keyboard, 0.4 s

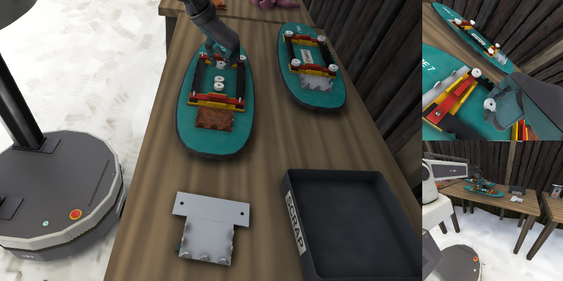R 71 408 678, -1 100 1, 100 1 -7, 20, tips 15 30 121, 23 65 123, 6 64 122, -8 28 64, -17 31 56. Base. Camera 1338, 8 73 68, 99 -10 0

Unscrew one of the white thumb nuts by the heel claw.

> f24 s1 e1 x15 thumb -1 0 0
